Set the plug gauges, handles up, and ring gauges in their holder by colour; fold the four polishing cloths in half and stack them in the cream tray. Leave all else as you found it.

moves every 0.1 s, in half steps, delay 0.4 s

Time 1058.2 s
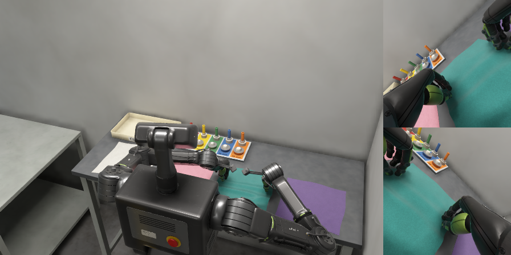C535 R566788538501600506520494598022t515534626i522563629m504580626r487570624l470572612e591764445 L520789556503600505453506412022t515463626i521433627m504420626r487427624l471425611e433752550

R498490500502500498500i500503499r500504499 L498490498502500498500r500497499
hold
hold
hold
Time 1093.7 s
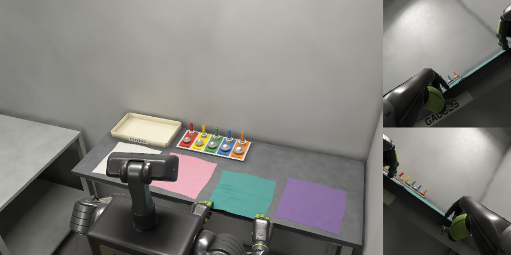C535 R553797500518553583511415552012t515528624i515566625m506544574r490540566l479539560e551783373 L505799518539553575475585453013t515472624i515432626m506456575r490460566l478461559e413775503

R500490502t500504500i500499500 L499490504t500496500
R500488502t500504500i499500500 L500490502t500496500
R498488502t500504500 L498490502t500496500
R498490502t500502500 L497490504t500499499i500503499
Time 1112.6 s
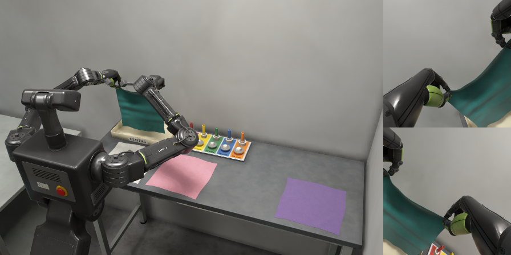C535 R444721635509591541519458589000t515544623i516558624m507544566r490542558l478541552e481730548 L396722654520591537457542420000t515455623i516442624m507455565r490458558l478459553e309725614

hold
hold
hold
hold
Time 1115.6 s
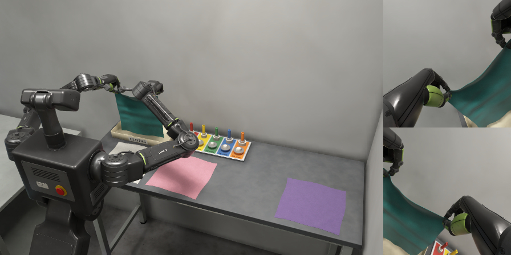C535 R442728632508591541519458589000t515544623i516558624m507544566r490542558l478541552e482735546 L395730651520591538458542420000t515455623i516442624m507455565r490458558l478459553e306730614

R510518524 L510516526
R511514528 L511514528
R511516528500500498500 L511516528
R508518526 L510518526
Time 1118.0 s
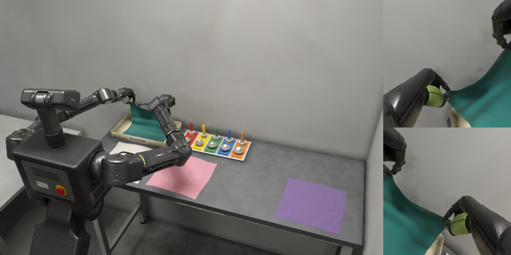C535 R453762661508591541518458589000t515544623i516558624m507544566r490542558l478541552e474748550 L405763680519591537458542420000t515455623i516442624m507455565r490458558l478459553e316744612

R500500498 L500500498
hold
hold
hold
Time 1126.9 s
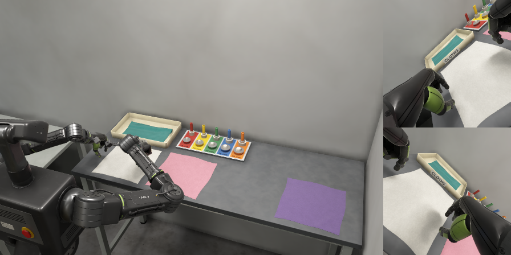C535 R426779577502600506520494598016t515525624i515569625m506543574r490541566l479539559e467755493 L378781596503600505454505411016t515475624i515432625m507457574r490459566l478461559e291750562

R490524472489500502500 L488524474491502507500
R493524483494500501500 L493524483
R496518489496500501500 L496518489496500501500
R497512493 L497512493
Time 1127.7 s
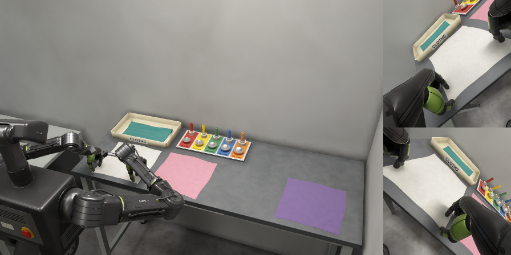C535 R421789563498600490520510597016t515525624i515569625m506543574r490541566l479539559e467759489 L372791583496600491454490412016t515475624i515432625m507457574r490459566l478461559e287754559

hold
R499500496 L498498498
R497502493 L497500493
R497504493 L497504493500500502500
R499504496 L499506496
R498504498 L500504498500500500500
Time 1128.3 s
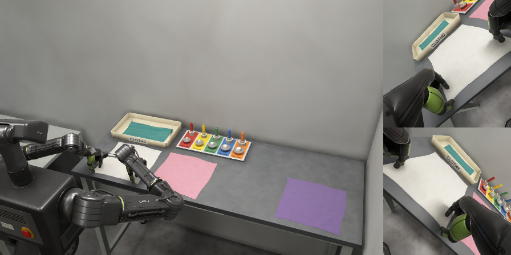C535 R421790563498599490520510597016t515525624i515569625m506543574r490541566l479539559e467760489 L372792582496600491454490412016t515475624i515432625m507457574r490459566l478461559e287755559

R500504498 L498504498
R500504498 L498504498
Li500499500
R499504496 L499504496
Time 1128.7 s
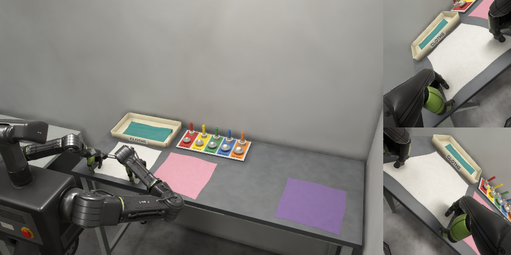C535 R420791562498599490520510597016t515525624i515569625m506543574r490541566l479539559e467761488 L371793582495599491454490412016t515475624i515432625m507457574r490459566l478461559e287755559

R497504493 L497504493i499498500
R496504489 L496504489
R494504485 L494504485i500499501
R493504481500500500500i500499500 L491504480500500500500
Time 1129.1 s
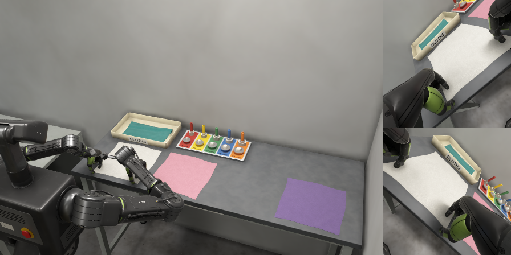C535 R420791562498600491520510597016t515525624i515568625m506543574r490541566l479539559e467761488 L371793582496600491454490412016t515475624i515432625m507457574r490459566l478461559e287755558

R492504476 L490506476502500500500
R492504476500500500500i500496500 L489506472i501505500
R492504476502500498500i500495500 L489506472500500500500i501508499
R492506476502500498500 L490506476502500500500i501509499
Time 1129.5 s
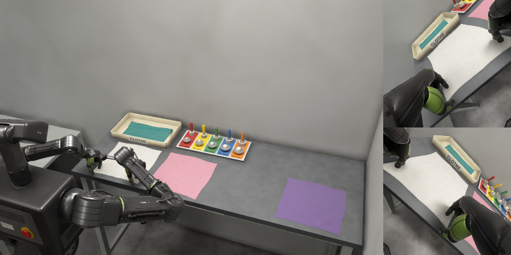C535 R419791560498600492520509598018t515525624i515572626m506543574r490541566l479539559e467761487 L371792580496600493454492412019t515475624i514426626m507457574r490459566l478461559e285756558

R493506481502500498500i501494499 L491506480502500500500i501509498
R495506483504500499500i501493499 L493506483502500498500i501509498
R494506485506500499500i501492499 L492506485505500497500
R496506485511500498500i501493499 L494506487511500494500i501506499
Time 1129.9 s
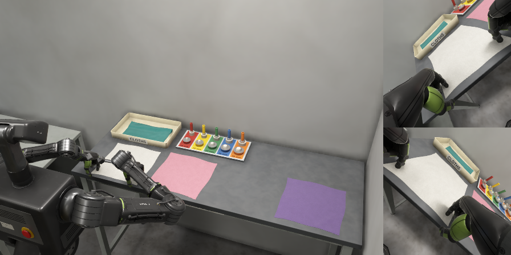C535 R418791557499600494521506598018t515525624i514572626m506543574r490541566l479539559e468762485 L369793576497600495454494412019t515476624i514426626m507457574r490459566l478461559e284756557

R496508485519500495500 L494508487520500491500
R497510483528500492500i501495499 L492508485524500488500
R495510483532500493500 L492510485527500486500
R494510485532500493500 L494510487529500485500i500504500
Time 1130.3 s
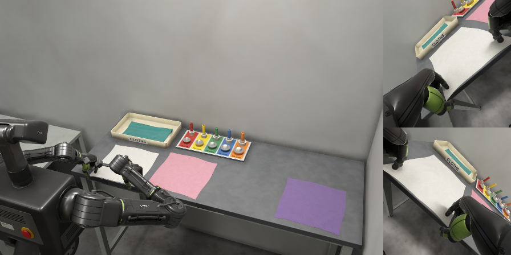C535 R417792555499600500521500598016t515525624i515569626m506543574r490541566l479539559e468763482 L368793573500600499454499411016t515476624i515432625m507457574r490459566l478461559e282758556

R496510487532500493500 L494512489529500485500i500503500
R496510487532500493500 L494512489529500485500
R496512487532498493500 L493512491529498485500
R498512489532500491500 L495512491529498485500i500503499
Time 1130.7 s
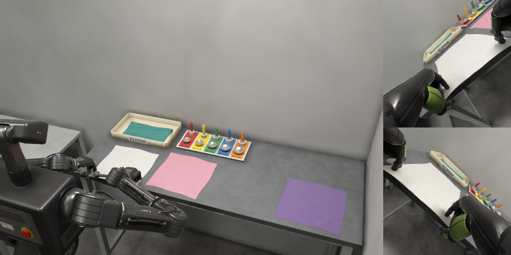C535 R417793553505597524520476595016t515525624i515568625m506543574r490541566l479539559e470768472 L368795572511597521455524414016t515475624i515432625m507457574r490459566l478461559e275763550

R497514491534500491500i500496499 L495512491529500485500
R497514491534500493500i500496499 L495512493531500485500
R497514491532500493500 L495512493531500485500
R497514493532500493500i500496499 L499512496529500485500
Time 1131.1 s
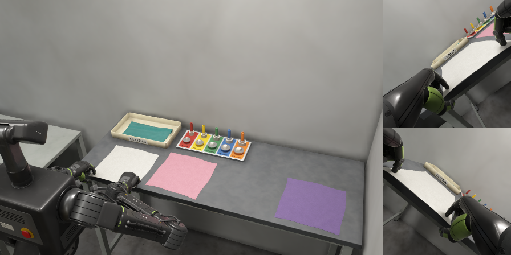C535 R416795552509589544518455588016t515525624i515568626m506543574r490541566l479539559e469771465 L367796571521589540459545421016t515475624i515432626m507457574r490459566l478461559e272767545

R497514493534500493500 L498514498529500485500
R497514495532500493500 L499512496529500485500
R498512498530500493500 L499512496527500486500
R498510500523498494500i501494499 L498510498522500488500i501502500
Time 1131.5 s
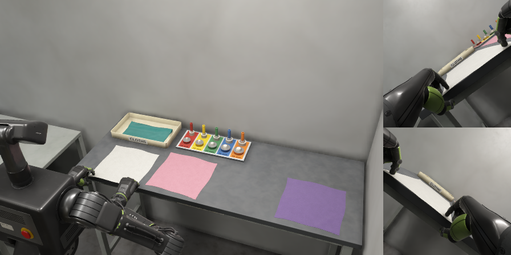C535 R416796551514573567515432572017t515525624i515570625m506543574r490541566l479539559e466777454 L367798570531573560466568435016t515475624i515432625m507457574r490459566l478461559e268773536

R498510500515498496500i501494499 L500508500513500492500
R498508500508500499500 L500506500507500495500
Ri501493499
R498504500500500500500
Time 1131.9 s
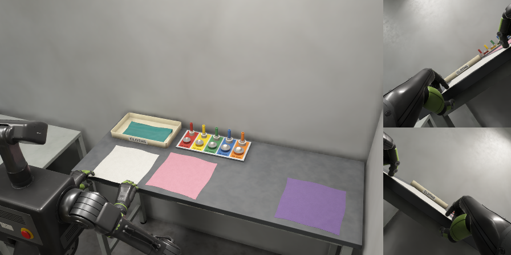C535 R416798552517556581511417555017t515525624i515570625m506543574r490541566l479539559e463780450 L367799570538556573473583450017t515475624i515431625m507457574r490459566l478461559e268777532

hold
hold
R500500500494500501500i501493499 L500498500495500503500
R500494500489500502500i501492499 L500492500491500507500
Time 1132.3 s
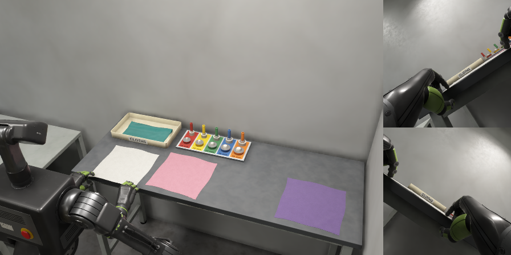C535 R416798552517552583511415551017t515525624i515570625m506543574r490541566l479539559e462781450 L367799570540553575476585453017t515475624i515431626m507457574r490459566l478461559e268778531

R500488500486500502500 L502486502488500508500i500504499
R502484500481500503500 L502484502484500510500
R503484505477500504500i501496499 L503486507480500511500i499500500
R505488509473500506500 L504488511476500512500i499498500
R504490511473500506500i499504500e515482529 L504490513475500514500e507480530
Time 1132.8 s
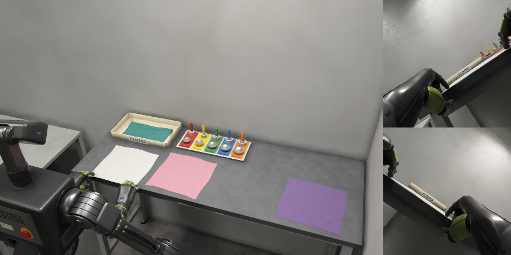C535 R416797552517555582512417554016t515525624i515568625m506543574r490541566l479539559e463780450 L367799570538556573474583450017t515475624i516431626m507457574r490459566l478461559e268777531

R503490509475500506500i499506501 L504492513476500512500i500498500
R501496506481500505500 L505494509482500509500
R501498504488500502500 L503498505487500508500
R502500502492500501500 L502500502
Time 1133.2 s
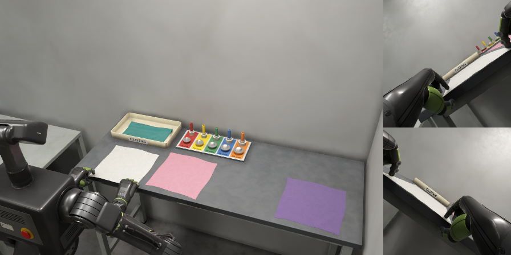C535 R416795552515569571514428567013t515525624i516563624m506543574r490541566l479539559e465778452 L368797572533569564468572439016t515475624i515433625m507457574r490459566l478461559e268775534

R500502500 L500502500496500501500
hold
hold
hold
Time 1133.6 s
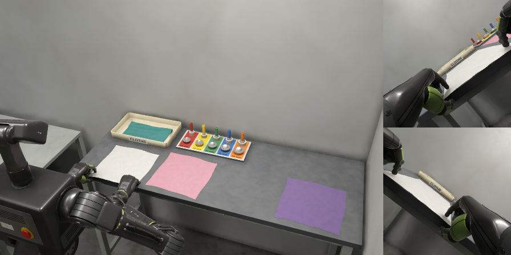C535 R417795554513579560516439577016t515525624i515568625m506543574r490541566l479539559e467775457 L368796573527580553463560429016t515475624i515431625m507457574r490459566l478461559e270771539

hold
hold
L500500502
Ri499501500
L498498500
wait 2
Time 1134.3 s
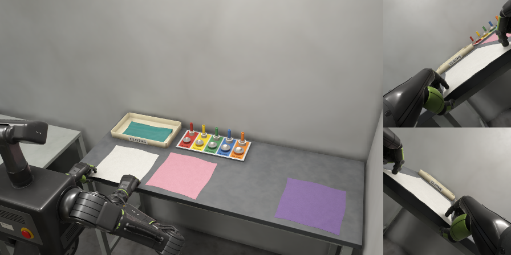C535 R417795554513580559516440578016t515525624i515568625m506543574r490541566l479539559e467775458 L368797574527581552462558428016t515475624i515431625m507457574r490459566l478461559e270771539

hold
R500500500 L500500498
R500502500 L500502498
R498504498i501500500 L500504498
R498504498
R498504498 L498504498i500501501
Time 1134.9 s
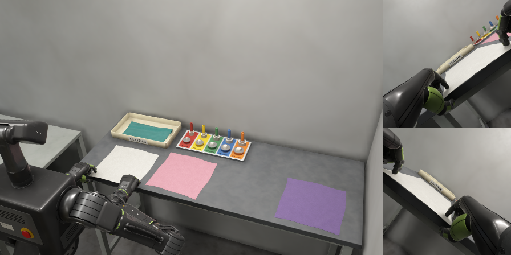C535 R417796554513580559516440578016t515525624i515569625m506543574r490541566l479539559e467775458 L368797574527581552462558428017t515475624i515431625m507457574r490459566l478461559e270771539

R499504496i500498500 L497504495502502500500
R497504493500498500500 L495504491502502498500
R495504491504498501500i500496500 L496504489504500499500i500503500
R496504489508500499500i500495499 L496504487507500497500
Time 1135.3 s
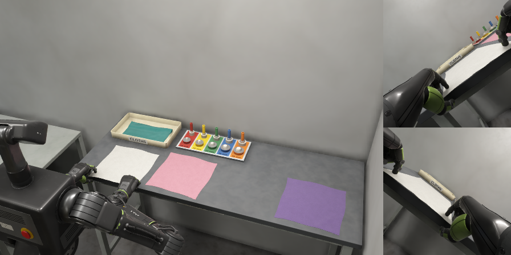C535 R417796554513580559516440578017t515525624i515571626m506543574r490541566l479539559e467776457 L368798574527581552463559428017t515475624i515430625m507457574r490459566l478461559e270771539

R494506487512500498500i500493499 L494504485511500494500i500506499
R494508487517500495500i501492499 L492506485518500491500i501507498
R494508487521500495500i501492499 L494508485520500489500i501508498
R496508489523500496500 L496510487522500488500
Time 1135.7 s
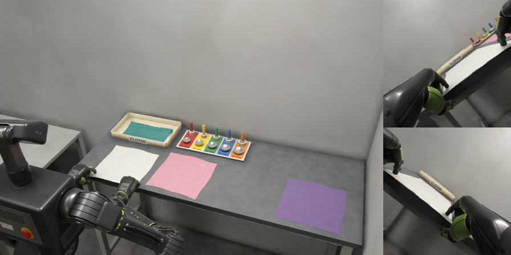C535 R417796553512578561516438577018t515525624i515573626m506543574r490541566l479539559e467776456 L368798572528579554463561430019t515475624i515427627m507457574r490459566l478461559e269772538

R495508491525500494500i501492498 L497508491522500488500i501507499
R497508493523500494500i501491498 L499508494522500488500i501506499
R497506495521498495500 L499506496520500489500i501506499
R498506498514498498500i501492498 L499504496513500492500
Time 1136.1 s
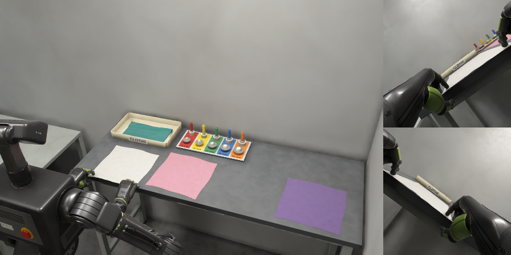C535 R416797551514569571514427567018t515525624i515572626m506543574r490541566l479539559e465778451 L367799570534569564468572439017t515476624i515430625m507457574r490459566l478461559e267775534

R498504498508500499500i501492498 L500504498509500495500
R498504498 Li500506499
hold
hold
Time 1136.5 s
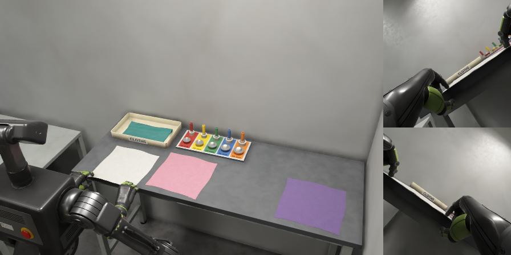C535 R416798551517555582511417554017t515525624i515570625m506543574r490541566l479539559e462780448 L367799570539555574474583451017t515476624i515431625m507457574r490459566l478461559e267778530

Ri501492499 L500498498
L500496498
L500494502
L503494507
L504496511
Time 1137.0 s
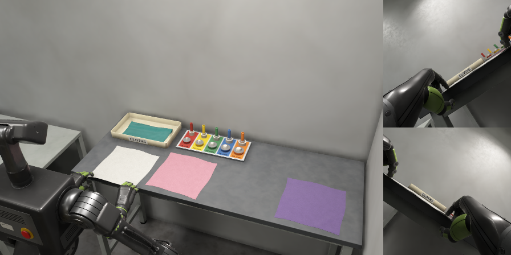C535 R416798551517553583511415552016t515525624i515569625m506543574r490541566l479539559e462781448 L367799570540552575475585454017t515476624i515431625m507457574r490459566l478461559e267778529

L504498511i500501499
L503502509i500499500
L503506507i500497500
L501508504i500497501
